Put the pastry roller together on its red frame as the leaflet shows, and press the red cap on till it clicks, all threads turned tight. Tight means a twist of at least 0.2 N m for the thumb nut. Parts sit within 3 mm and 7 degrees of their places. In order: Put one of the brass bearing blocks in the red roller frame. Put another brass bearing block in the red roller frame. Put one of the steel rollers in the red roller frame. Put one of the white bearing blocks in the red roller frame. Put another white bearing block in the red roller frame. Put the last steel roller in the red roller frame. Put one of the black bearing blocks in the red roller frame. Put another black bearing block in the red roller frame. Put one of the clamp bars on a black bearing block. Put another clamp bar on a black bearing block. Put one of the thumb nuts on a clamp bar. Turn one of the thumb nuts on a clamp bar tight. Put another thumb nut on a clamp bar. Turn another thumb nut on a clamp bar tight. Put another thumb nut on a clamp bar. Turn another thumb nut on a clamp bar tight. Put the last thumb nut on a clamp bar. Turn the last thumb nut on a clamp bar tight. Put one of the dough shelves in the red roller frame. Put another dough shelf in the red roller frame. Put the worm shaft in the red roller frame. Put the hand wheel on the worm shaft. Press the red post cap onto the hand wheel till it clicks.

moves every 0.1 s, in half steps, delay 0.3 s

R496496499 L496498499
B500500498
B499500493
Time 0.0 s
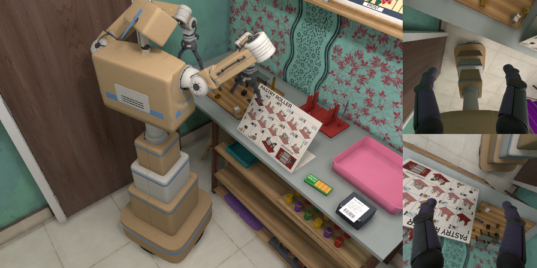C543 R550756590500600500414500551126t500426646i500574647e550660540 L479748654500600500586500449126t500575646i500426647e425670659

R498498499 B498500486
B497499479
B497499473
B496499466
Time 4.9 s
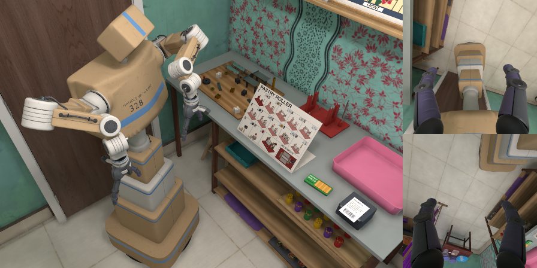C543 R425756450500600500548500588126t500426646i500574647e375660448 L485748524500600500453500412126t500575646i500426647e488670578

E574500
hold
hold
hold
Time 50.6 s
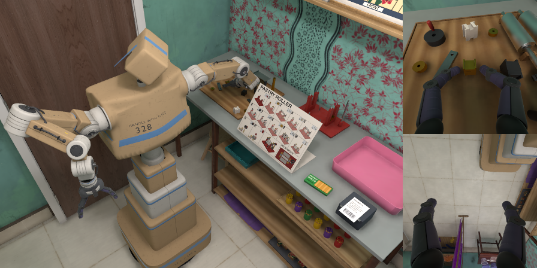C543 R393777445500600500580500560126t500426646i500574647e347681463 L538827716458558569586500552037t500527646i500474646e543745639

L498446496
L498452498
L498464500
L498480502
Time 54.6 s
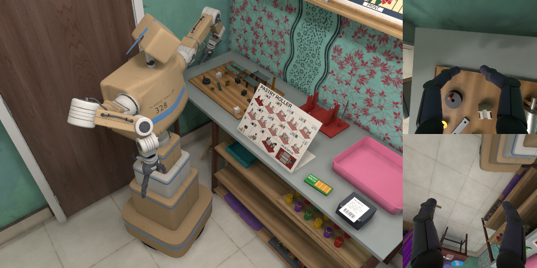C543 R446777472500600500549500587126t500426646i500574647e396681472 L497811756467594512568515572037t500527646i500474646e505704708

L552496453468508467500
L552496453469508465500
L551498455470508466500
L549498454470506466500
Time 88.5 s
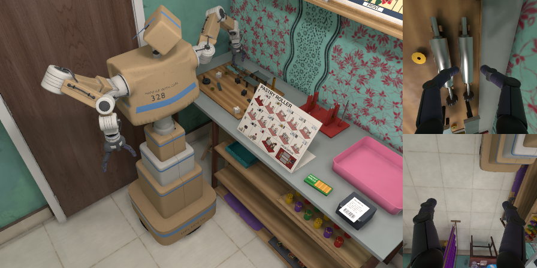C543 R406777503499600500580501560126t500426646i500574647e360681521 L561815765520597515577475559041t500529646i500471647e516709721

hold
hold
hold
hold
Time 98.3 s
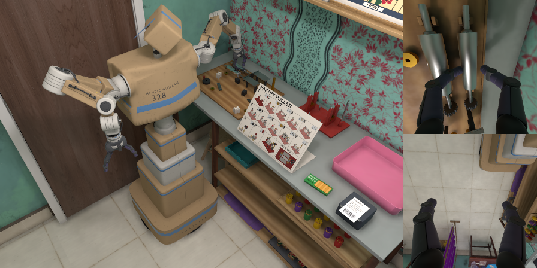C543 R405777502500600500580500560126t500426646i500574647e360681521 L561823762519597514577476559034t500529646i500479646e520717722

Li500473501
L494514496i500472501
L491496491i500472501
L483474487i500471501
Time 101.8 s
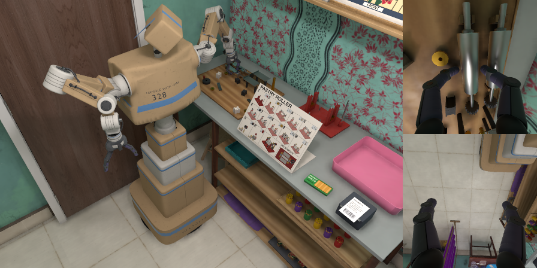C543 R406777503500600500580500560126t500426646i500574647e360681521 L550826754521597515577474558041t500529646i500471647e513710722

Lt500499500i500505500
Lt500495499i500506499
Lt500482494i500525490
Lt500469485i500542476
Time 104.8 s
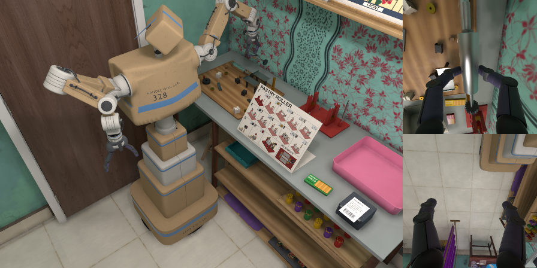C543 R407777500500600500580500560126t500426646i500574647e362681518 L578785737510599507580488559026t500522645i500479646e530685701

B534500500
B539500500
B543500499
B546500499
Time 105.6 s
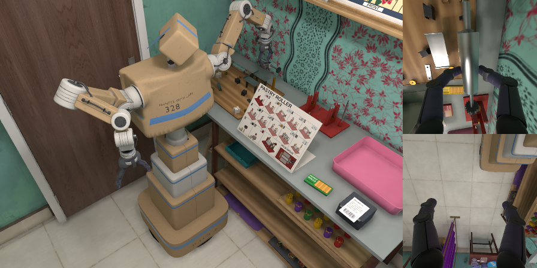C543 R427777475500600500580500560126t500426646i500574647e381681493 L597785712510599507580488559026t500522645i500479646e549685676

B556499499
B554500499
B555500500
L498496502 B553500500
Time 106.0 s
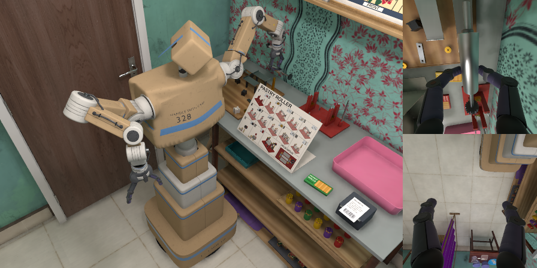C543 R439777458500600500580500560126t500426646i500574647e392681479 L610785695510599507580488559026t500522645i500479646e560685661

B552500500
B550500500
B548500500
B544500499
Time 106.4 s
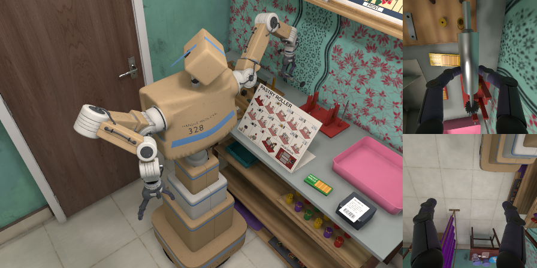C543 R453777440500600500580500560126t500426646i500574647e405681461 L624785676510599507580488559026t500522645i500479646e574685643

B540500499
B535500500
B531500500
B526500500
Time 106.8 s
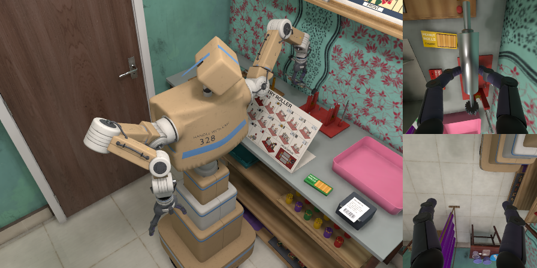C543 R466777422500600500580500560126t500426646i500574647e420681441 L637785659510599507580488558026t500522645i500479646e589685623

B520499500
B514499500
B509500500
hold
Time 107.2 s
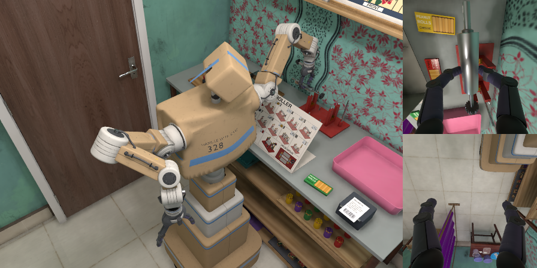C543 R473777413500600500580500560126t500426646i500574647e427681432 L644785650510599507580488559026t500522645i500479646e595685614

hold
hold
hold
hold
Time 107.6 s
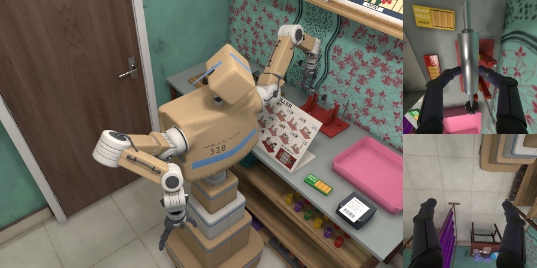C543 R474777412500600500580500560126t500426646i500574647e428681430 L645785648510599507580488559026t500522645i500479646e597685612

L515486489498500502500
L538478479496500504500
L565468465495500508500
L586458453493500509500
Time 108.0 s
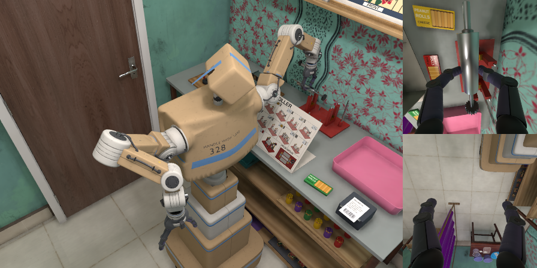C543 R474777412500600500580500560126t500426646i500574647e428681430 L647784647509599507580488559026t500522645i500479646e598685611

L586464451493500509500
L569482459495500508500
L546512474496500506500
L525540486
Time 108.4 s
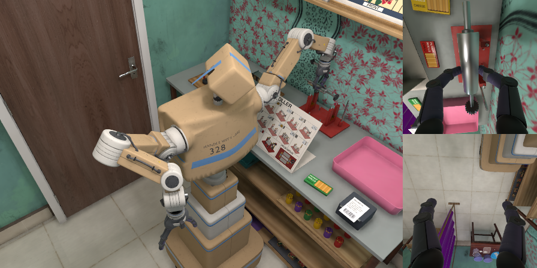C543 R474777412500600500580500560126t500426646i500574647e428681430 L661778639504600503581495559026t500522645i500479646e608687606

L508554495
L500554500
L496540500
L496528500
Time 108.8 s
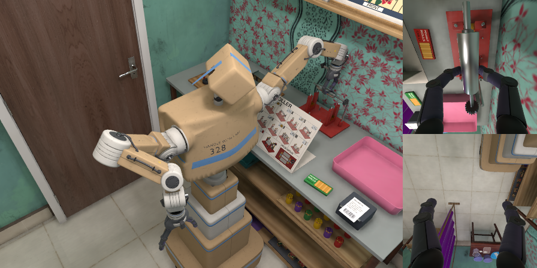C543 R474777412500600500580500560126t500426646i500574647e428681430 L670784634499600500581500559026t500522645i500479646e619695602

L498518500
L498510500
L496506500
L496502502
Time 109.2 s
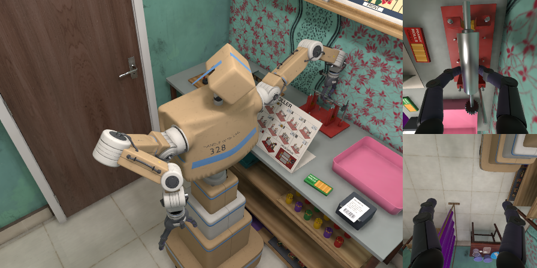C543 R474777412500600500580500560126t500426646i500574647e428681430 L670794634500600500581500559026t500522645i500479646e621701604

hold
hold
hold
hold
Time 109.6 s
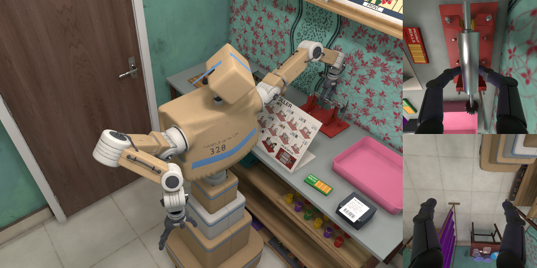C543 R474777412500600500580500560126t500426646i500574647e428681430 L670795634500600500581500559026t500522645i500479646e621702605

L496494500
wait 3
L496514502498500500500
L496536502496500500500
L496548500
L496548502500500498500
L496538500
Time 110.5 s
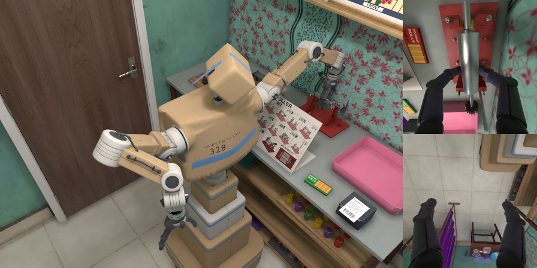C543 R474777411500600500580500560126t500426646i500574647e428681430 L670798634500600499581500559026t500522645i500479646e621705606

L496528500
L498518500
L498510502
L496506500
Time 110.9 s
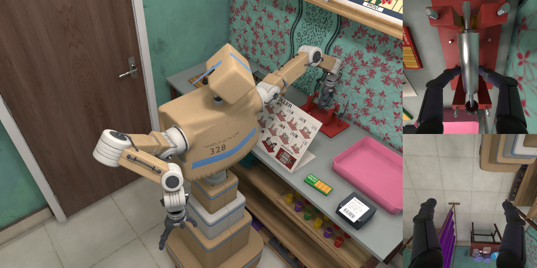C543 R474777412500600500580500560126t500426646i500574647e428681430 L670808634500600499581500559026t500522645i500479646e622710607

L496502500
hold
hold
hold
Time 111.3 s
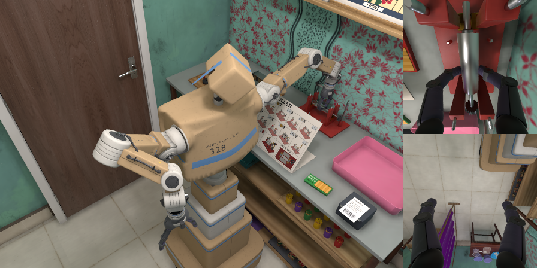C543 R474777412500600500580500560126t500426646i500574647e428681430 L670812634500600499581500559026t500522645i500479646e623713608

L500500500
L500506502502500500500
L498508502
L498506500
L498504500
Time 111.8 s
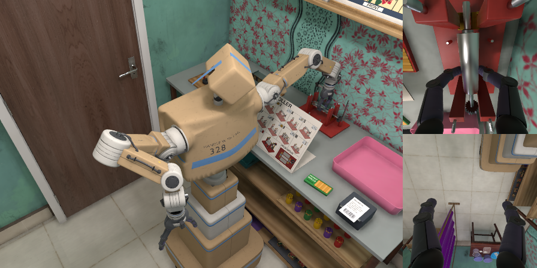C543 R474777412500600500580500560126t500426646i500574647e428681430 L670813634501600499581500559026t500522645i500479646e624714607

L496500500
L496498502
hold
hold
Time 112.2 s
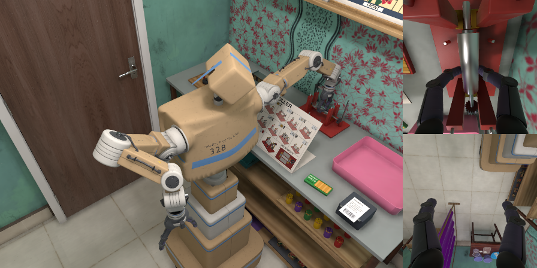C543 R474777412500600500580500560126t500426646i500574647e428681430 L670816634500600500581500559026t500522645i500479646e624716607

L498498500t500474489i500538480
Lt500491497i500515495
Lt500501500i500499500
Lt500503500i500497500
Lt500505500i500496500
Lt500506500i500494500
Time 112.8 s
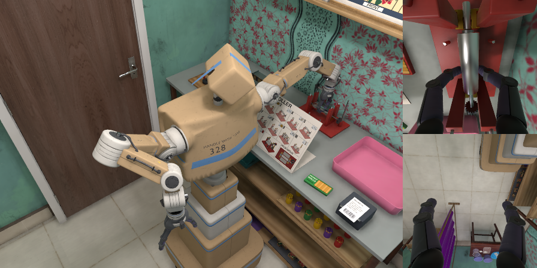C543 R474777412500600500580500560126t500426646i500574647e428681430 L670816634500600500581500559029t500523645i500477646e624716607

hold
Lt500502501
L496492500
L496474500
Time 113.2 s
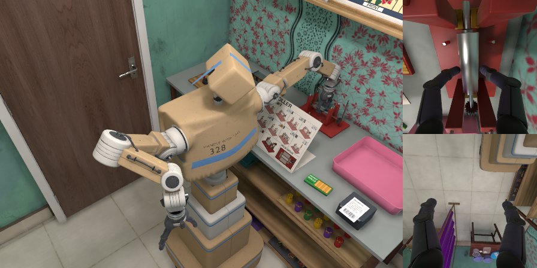C543 R474777412500600500580500560126t500426646i500574647e428681430 L670816634500600500581500559041t500529645i500472646e624716607

L496452500
L491428493500492500500
L481414484500480500500
L470414474498466500500
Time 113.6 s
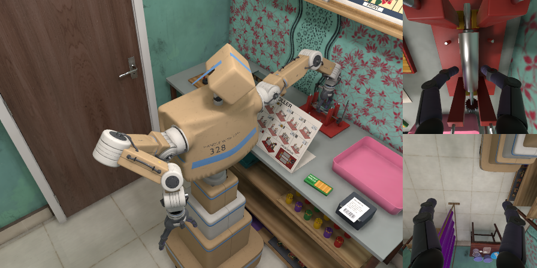C543 R474777412500600500580500560126t500426646i500574647e428681430 L670811634501600500581500559043t500530646i500470646e623712607

L463424467498458500500
L466442471498462502500
L476462480500474502500
L487480489500486502500
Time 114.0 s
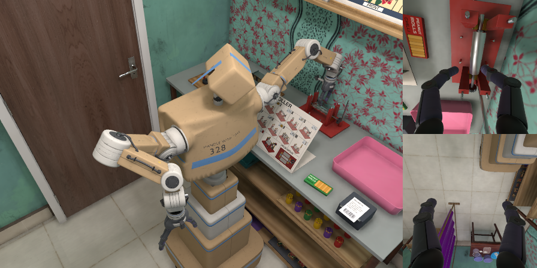C543 R474777412500600500580500560126t500426646i500574647e428681430 L665794629501600500566499575043t500530646i500470646e615697607

hold
hold
hold
hold
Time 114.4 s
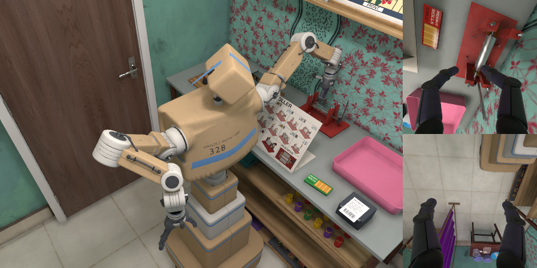C543 R474777412500600500580500560126t500426646i500574647e428681430 L662790626501600501556499583043t500530646i500470646e612692607

B496498500
B488494500
B479490500
B471485500
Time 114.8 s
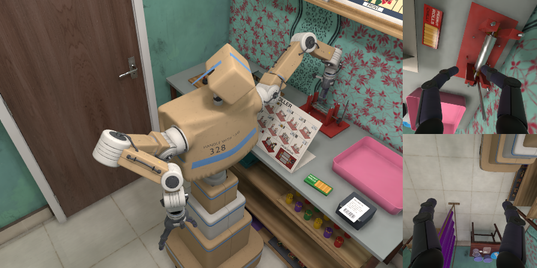C543 R474777412500600500580500560126t500426646i500574647e428681431 L662790626500600500556500583043t500530646i500470646e611692607

B463481499
L496496500 B455478499
B450476500
B444473500
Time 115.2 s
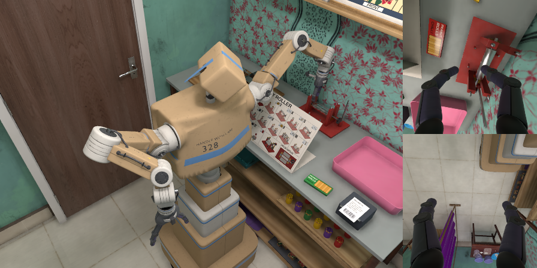C543 R464777417500600500580500560126t500426646i500574647e419681435 L651790631500600500556500583043t500530646i500470646e603692611

B441471499
B438470499
B437469500
B438469500
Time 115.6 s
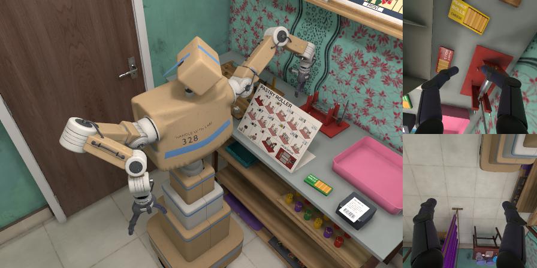C543 R441777428500600500580500560126t500426646i500574647e398681445 L630790643500600500556500583043t500530646i500470646e583692622

B439470499
B443472499
B448474500
B453477500
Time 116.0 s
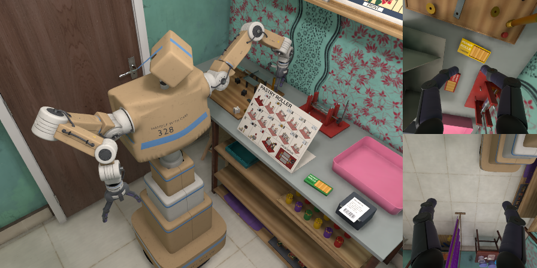C543 R411777443500600500580500560126t500426646i500574647e365681462 L599789657500600500556500583043t500530646i500470646e550692638

B459480500
B466483500
B475488500
B483492500
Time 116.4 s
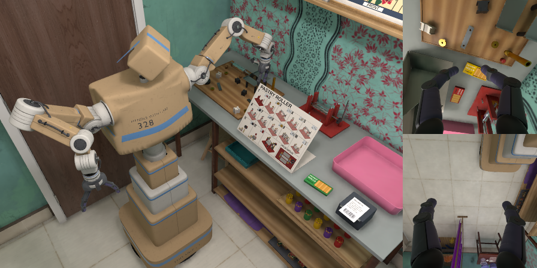C543 R390777454500600500580500560126t500426646i500574647e345681473 L579789668500600500556500583043t500530646i500470646e530692649

B492496500
hold
hold
hold
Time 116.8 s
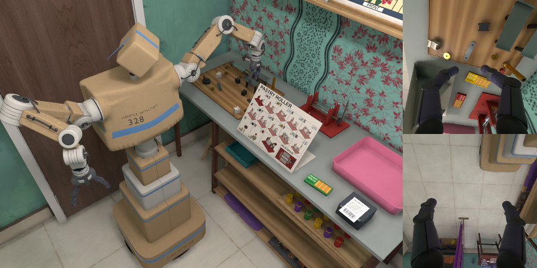C543 R382777458500600500580500560126t500426646i500574647e337681477 L571789672501600500556500583043t500530646i500470646e522692653

hold
hold
L481508489500482500500t500499499
L466522471500462500500t500490497i500513497
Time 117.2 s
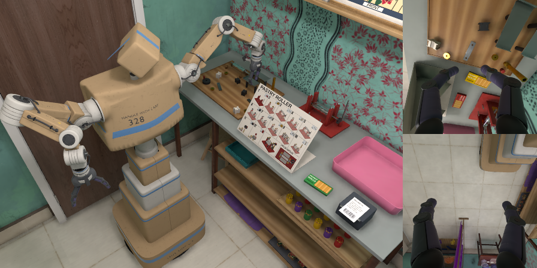C543 R383777458500600500580500560126t500426646i500574647e337681477 L572790672500600500556500583043t500530646i500470646e522692653

L445538452500438500500t500497500i500504500
L428552438500418500500t500490498i500514497
L421558430500408500500t500479493i500529488
L423558430498410500500t500503501i500497501
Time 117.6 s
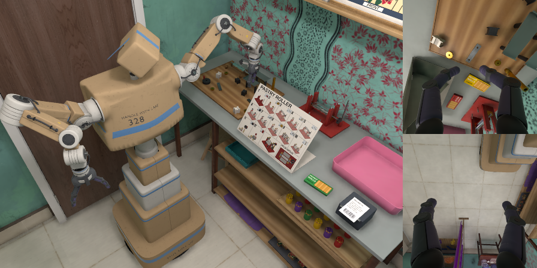C543 R383777458500600500580500560126t500426646i500574647e337681477 L565795666500600500532500595030t500524645i500477645e517693657

L440548447498428500500i500487504
L457540463498446500500
L471534480500466502500
L483528491500482502500i500497501
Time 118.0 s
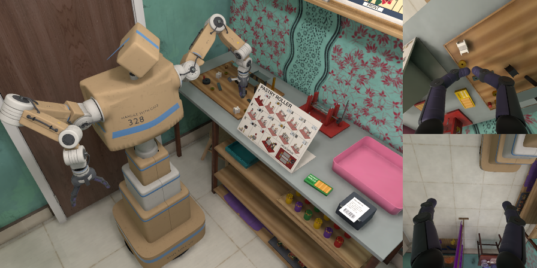C543 R383777458500600500580500560126t500426646i500574647e337681476 L550807652501600500471500596022t500521645i500483644e512698664

L490522495
L496514500
L498510502
L498506502
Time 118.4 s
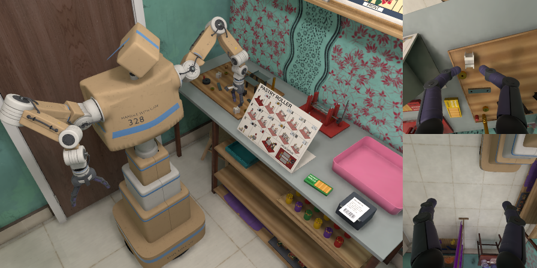C543 R383777457500600500580500560126t500426646i500574647e337681476 L546814649500600500455499589035t500526646i500475646e513701665

hold
hold
hold
hold
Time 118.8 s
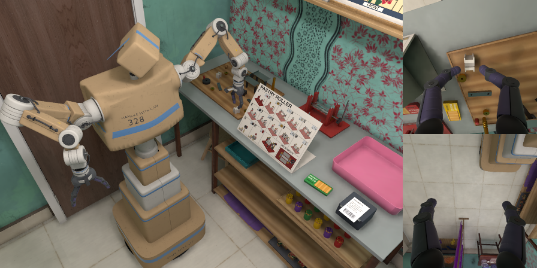C543 R383777458500600500580500560126t500426646i500574647e337681476 L546816649500600500455500590035t500526646i500474647e515703665

hold
L498498502
hold
L496498502
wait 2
L500514500500500498500
L502530500
L500530500
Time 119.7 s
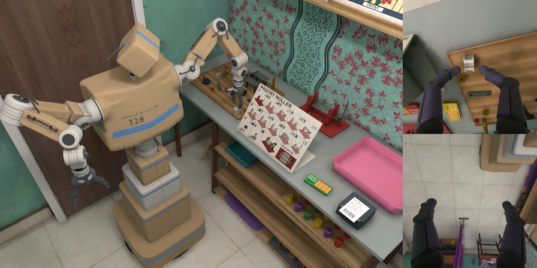C543 R383777458500600500580500560126t500426646i500574647e337681477 L546816649500600500455500590035t500526646i500474647e515703665

L498522502
L498516502
L498510500
L498504500
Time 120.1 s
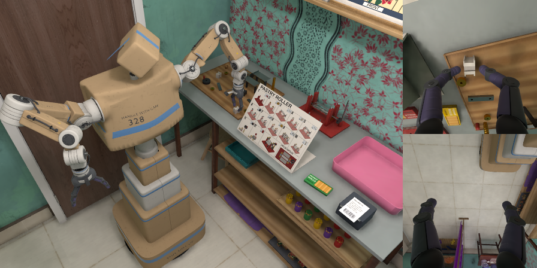C543 R383777458500600500580500560126t500426646i500574647e337681476 L547823649500600500455500590035t500526646i500474647e518707664

hold
hold
hold
Lt500488500i500512500
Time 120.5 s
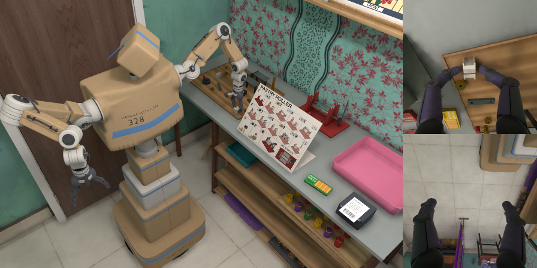C543 R383777458500600500580500560126t500426646i500574647e337681477 L547824649500600500455500590035t500526646i500474647e519708664

L498496498
Lt500497500i500503500
Lt500491496i500516494
Lt500477488i500534481
Lt500466480i500546468
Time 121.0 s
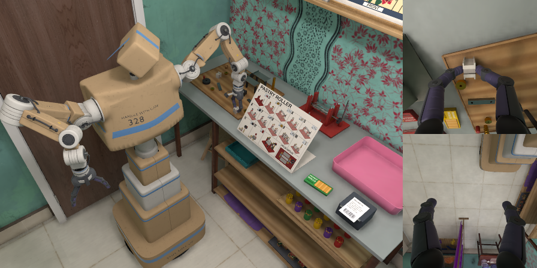C543 R383777458500600500580500560126t500426646i500574647e337681477 L547824649500600500455500590021t500518647i500481647e519708664

hold
Li500545469
L496486502
L496466502
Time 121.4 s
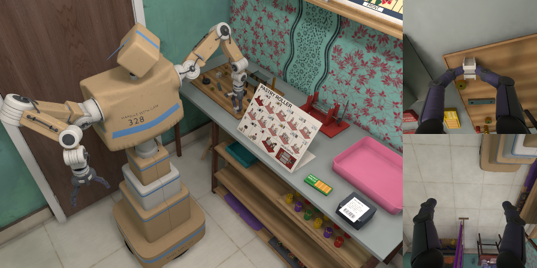C543 R383777458500600500580500560126t500426646i500574647e337681477 L547824649500600500455500590016t500516645i500483646e519708664

L500444502
L506428504
L523424514500498500500
L546426528498494500500
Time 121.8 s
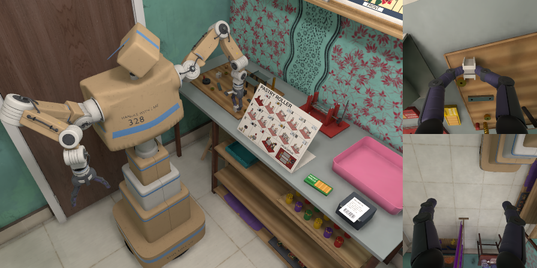C543 R383777458500600500580500560126t500426646i500574647e337681477 L547820649501600500455500590016t500516645i500483646e517706664

L569428541500492500500
L584432551500490500500
L590436555500488500500
L596434557500488500500
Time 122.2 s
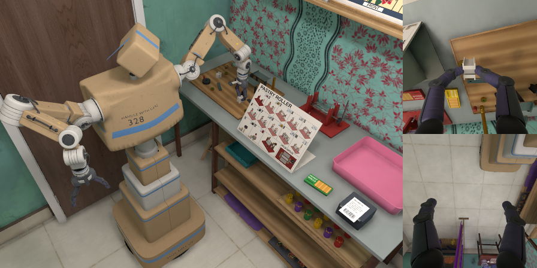C543 R383777457500600500580500560126t500426646i500574647e337681476 L554804653501600500453500588016t500516645i500483646e512698664

L588440553502490500500
L579446546502492498500
L559458537500492498500
L542468527
